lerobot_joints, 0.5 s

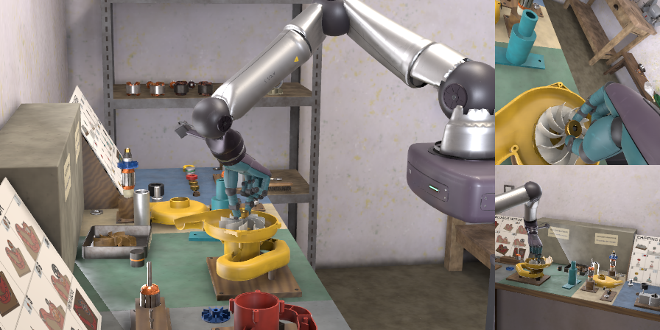R joints 56 68 57 96 103 -93 -14, 434 -227 132, 1 0 -100, -74 -68 -1, 10, tips 14 29 124, 15 64 125, 6 45 63, -10 43 56, -22 42 51. Torso joints 833. Base. Camera 684 1329 604, -16 -96 -23, -99 16 1
{"j1.pos": 56.3, "j2.pos": 68.0, "j3.pos": 57.1, "j4.pos": 95.9, "j5.pos": 102.7, "j6.pos": -92.6, "j7.pos": -13.5, "grip.pos": 11, "thumb_x.pos": 13.9, "thumb_y.pos": 29.4, "thumb_z.pos": 124.1, "index_x.pos": 15.0, "index_y.pos": 64.1, "index_z.pos": 125.3, "middle_x.pos": 6.5, "middle_y.pos": 44.9, "middle_z.pos": 62.6, "ring_x.pos": -10.1, "ring_y.pos": 43.3, "ring_z.pos": 55.8, "little_x.pos": -22.1, "little_y.pos": 42.1, "little_z.pos": 51.0, "t1.pos": 832.9, "forward.pos": 0.0, "left.pos": 0.0, "turn_left.pos": 0.0}

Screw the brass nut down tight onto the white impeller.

{"j1.pos": 60.8, "j2.pos": 74.5, "j3.pos": 57.8, "j4.pos": 76.5, "j5.pos": 134.1, "j6.pos": -95.9, "j7.pos": 29.5, "grip.pos": 0, "thumb_x.pos": 18.1, "thumb_y.pos": 48.7, "thumb_z.pos": 118.0, "index_x.pos": 18.2, "index_y.pos": 46.3, "index_z.pos": 118.9, "middle_x.pos": 6.4, "middle_y.pos": 45.0, "middle_z.pos": 62.6, "ring_x.pos": -10.4, "ring_y.pos": 42.7, "ring_z.pos": 56.0, "little_x.pos": -21.6, "little_y.pos": 41.7, "little_z.pos": 51.1, "t1.pos": 833.8, "forward.pos": 0.1, "left.pos": 0.0, "turn_left.pos": 0.0}
